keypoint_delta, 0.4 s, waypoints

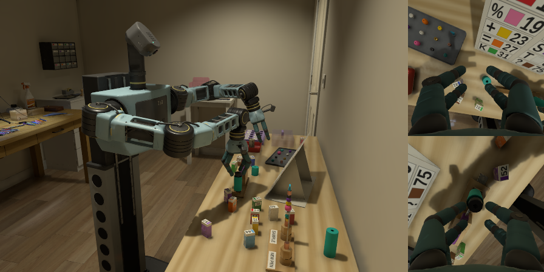R 126 479 1130, 0 100 0, -97 0 -22, 32, tips 19 -24 131, 19 24 132, -19 24 131, -19 -24 131. L 270 403 1339, 35 94 -3, -10 0 -99, 34, tips 19 25 131, 19 -25 131, -19 -25 131, -19 25 131. Base. Camera 575, 0 28 96, 100 1 0

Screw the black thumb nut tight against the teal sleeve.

R488500492478499532523499467t500500500i500500500m500500500r500500500 L500500500t500500500i500500500m500500500r500500500 B500500500
